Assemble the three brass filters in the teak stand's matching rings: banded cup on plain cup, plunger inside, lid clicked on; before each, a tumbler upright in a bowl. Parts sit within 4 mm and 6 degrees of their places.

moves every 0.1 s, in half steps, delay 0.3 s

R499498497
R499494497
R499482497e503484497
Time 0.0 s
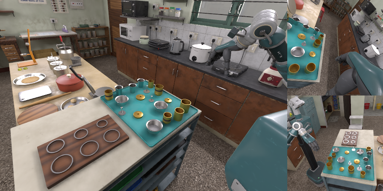C534 R589561408500600500467500595096t515488623i521606624m504606625r487607622l472604602e663562374

R497466497e503468497
R498454495e503456497
R498446495e503452499
R499442497e500450500
R499448497e500452500
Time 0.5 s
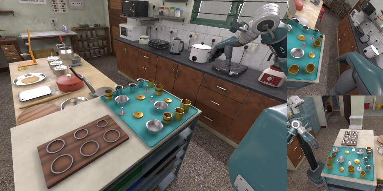C534 R589554408500600500467500595096t515488623i521606624m504606625r487607622l472604602e662556374

R497460497e503462497
R497462497e503464497
R497456497e503458497
R500460496e507458494
R500472496e509468493
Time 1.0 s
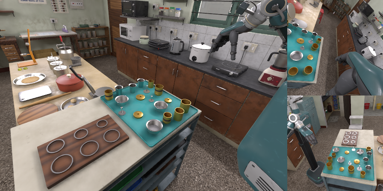C534 R589542408500600500468500595096t515488623i521606624m504606625r487607622l472604602e662543375

hold
hold
hold
hold
hold
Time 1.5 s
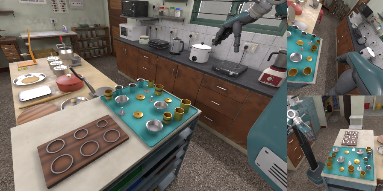C534 R590536408500600500468500595096t515488623i521606624m504606625r487607622l472604602e663537374

B500500501
B501500507
B502500517
B503500529
B505501540
B506501550
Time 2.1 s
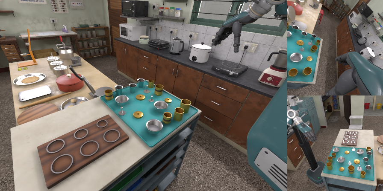C534 R588536408500600500466500594096t515488623i521606624m504606625r487607622l472604602e660537376

B507501558
B508501566
R500498496 B509501571
B509502575
B509502578
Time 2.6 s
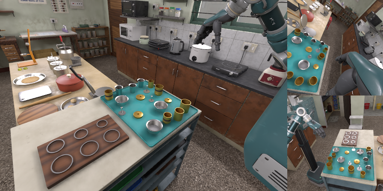C534 R563536410500600500450500587096t515488623i521606624m504606625r487607622l472604602e638537393

B510502579
B510501578
B509501575
B508501571
B507501565
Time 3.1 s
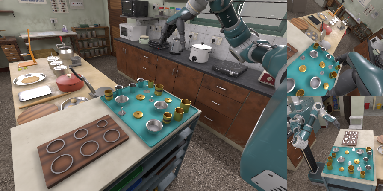C534 R523536403500600500428500569096t515488623i521606624m504606625r487607622l472604602e599537409

B507501557
B506501548
B505501538
B503501528
B502500516
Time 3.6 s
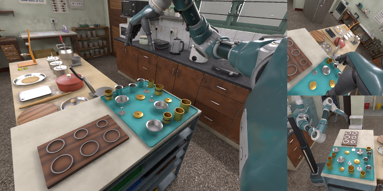C534 R491536389500600500413500549096t515488623i521606624m504606625r487607622l472604602e566537413

hold
hold
hold
hold
hold
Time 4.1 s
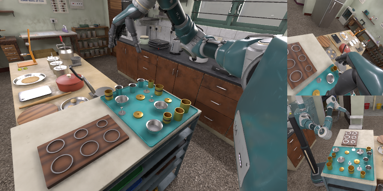C534 R483536383500600500410500543096t515488623i521606624m504606625r487607622l472604602e558537413

hold
Rr500497501
Ri501500500m501500500r500476499l501488505
Ri502500500m502500500r501442481l505457504
Ri502500500r502441455l507438480
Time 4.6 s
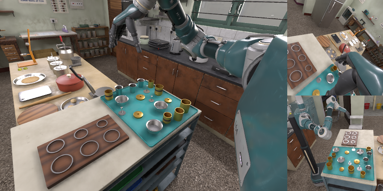C534 R483536384500600500410500543096t515488623i521606624m504606625r487607622l472604602e558537413

Rr503463450l505451456
Rl503479459
Rr501499489l501498478
Rl500501492
R507502499t500503501i500493501m500496500r500501496l500501495
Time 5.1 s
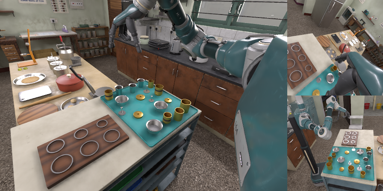C534 R483536384500600500410500543096t515488623i523606624m506606625r490540575l479538574e558537413

R521510506500504500500t500509501i500488501m500491500e540494508
R540524514500506500500t500511501i501486501m500488500l500500499e573486510
R558542521500506500500t500511500i501495500m500488500
R571558527500504500500t500504500i500496500m500495500
R574568530500504500500t500505500i500497500m500495500
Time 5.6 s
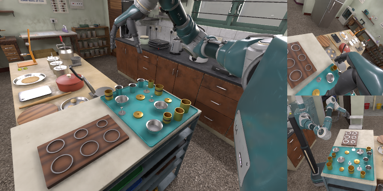C534 R486538385500600500410500544089t515494624i523596626m506600625r490540567l479539559e566535414

R572568529500506500500t500508501i500496500r500500499
R571566527500508500500t500501500i500501500m500499500r499500500
R569566526500508500500t500505500i500498500m500497500
R571568527500506500500t501517499i499491500m500491499r500500498l501501498
R570568529498506499500t500501500i500499500m500499500r501500500l501500500e604420434
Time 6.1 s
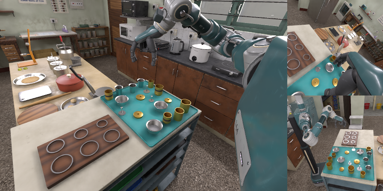C534 R505554394500600500413500549068t515506625i524588626m506590625r490540566l478539560e603529410

R570566529498508499500t500494500i500503500e582432436
R570566530499508502500t499490500r500500501e566444438
R572568531500506500500
R570568530500506500500
R570568530500506500500
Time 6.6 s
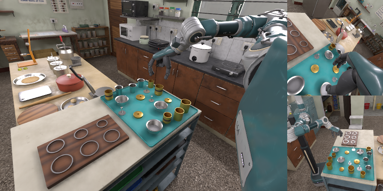C534 R524573402500600500416500555065t515507625i524588626m506588625r491540566l479539559e627510394

R570568530500506500500
R570568530502506501500
R570566530502506501500
R570566530500506500500
R570568530500506500500
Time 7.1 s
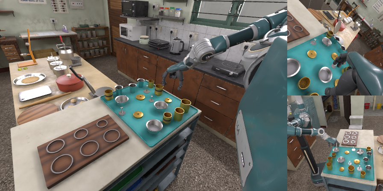C534 R544592411500600500419500559068t515505625i524589626m506588625r490540566l479539559e635503384

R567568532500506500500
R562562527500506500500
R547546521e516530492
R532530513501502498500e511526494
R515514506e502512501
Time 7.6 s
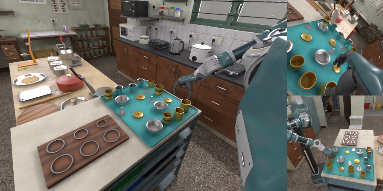C534 R563610420500600500423500563068t515505625i524589626m506588625r490540566l479539559e639508381

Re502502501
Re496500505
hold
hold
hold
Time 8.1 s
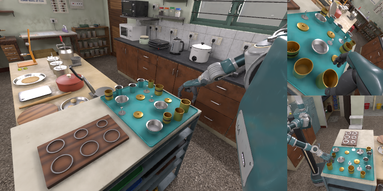C534 R569616422500600500424500565068t515505625i524589626m506588625r490540566l479539559e642512380

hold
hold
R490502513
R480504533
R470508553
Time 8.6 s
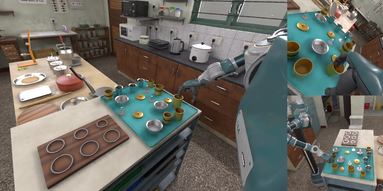C534 R569616422500600500424500565068t515505625i524589626m506588625r490540566l479539559e641511380

R467510560500502500500
R474520543
R485528522502500501500
R495530507
R500528500
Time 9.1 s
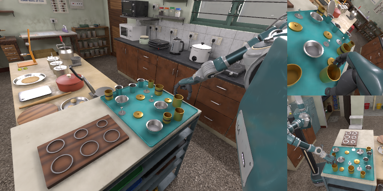C534 R563618434500600500424500565068t515505625i524589626m506588625r490540566l479539559e632513390

R501518498
hold
hold
hold
hold
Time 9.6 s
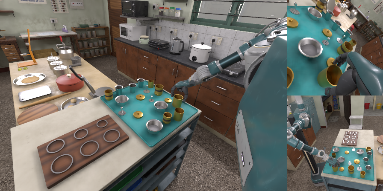C534 R562625436500600500424500565068t515505625i524589626m506588625r490540566l479539559e632519392

hold
hold
R500498496
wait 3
R497502501
R498504504
hold
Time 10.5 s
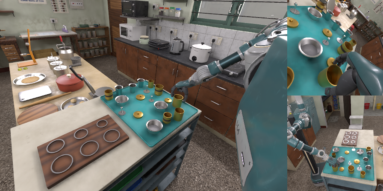C534 R562624436500600500424500565068t515505625i524589626m506588625r490540566l479539559e632518392

hold
R499500497
hold
Rt500502500i500498500m500497500
Rt500504500i500496500m500495500
hold
Rt500504500i500496500m501495500
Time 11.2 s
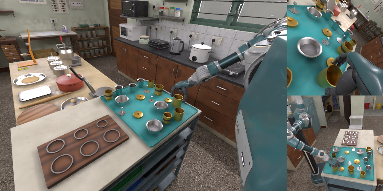C534 R562625437500600500424500565067t515505625i524588626m506588625r490540566l479539559e631519392

Rt500504500i500496500m501495500
Rt500504500i500496500m500495500
Rt500499500i500495500m499500500
Rm500501500
Rt500503500i500499500m500498500
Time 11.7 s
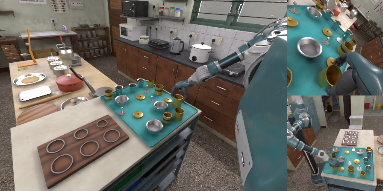C534 R562625437500600500424500565056t515510625i524582626m506581626r490540566l479539559e631519392

Rt501511499i500497499m500494499r500500498l500500498
Rt501518498i499494499m500491498r500500497l500500497
Rt501518498i499492499
Rt501519498i499490499m500490498r500500497l501501497
Rr500500497
R499494497l501501498
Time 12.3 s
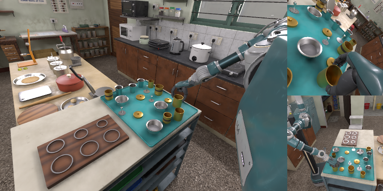C534 R562625437500600500424500565053t515512624i524581625m506580625r490540563l479539557e631519392

R499474497r500500497l500500498
R496450494499502497500
R479430483499504497500r500501497l500500498
R457420472500506500500
R432440460500506500500
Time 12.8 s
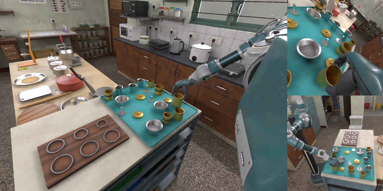C534 R562620437500600500424500565053t515512625i524580625m506579625r490540559l479540553e631514392

R415468448500506500500t500519497r499501499l500501499
R406488445500506500500
R403498446500506500500
R402502443500506500500t501518498r500501499l500501499
R403502441502506501500
